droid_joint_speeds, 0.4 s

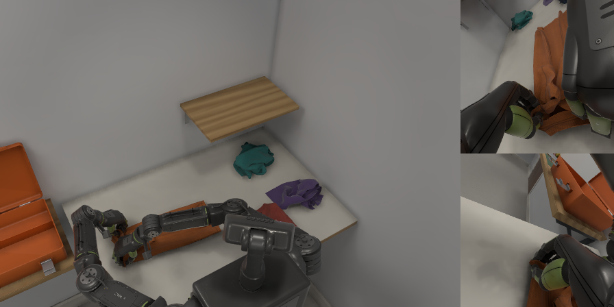R joints 72 -7 -86 65 67 -50 6, 482 213 15, 1 1 -100, 40 91 1, 0, tips 17 48 119, 21 61 124, 4 63 124, -13 61 122, -28 62 109. L joints 73 28 -74 43 109 -68 -70, 621 193 15, 1 -1 -100, -26 97 -1, 0, tips 17 -45 119, 20 -60 123, 4 -61 123, -13 -61 122, -28 -63 109. Torso joints 365. Base. Camera -412 395 1429, 59 -41 -70, -53 -85 5

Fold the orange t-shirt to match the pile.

[0.00, 0.04, 0.00, 0.06, -0.02, 0.00, 0.02, 1.00, 0.002, 0.027, -0.013, -0.001, -0.019, -0.006, 0.002, -0.015, -0.004, 0.000, -0.006, 0.000, 0.000, -0.006, 0.000, 0.00, -0.03, 0.00, -0.01, -0.01, 0.00, 0.01, 1.00, 0.002, -0.026, -0.012, 0.001, 0.016, -0.005, 0.000, 0.011, -0.003, 0.000, 0.007, 0.000, 0.001, 0.006, 0.000, 0.000, 0.000, 0.000, 0.000]
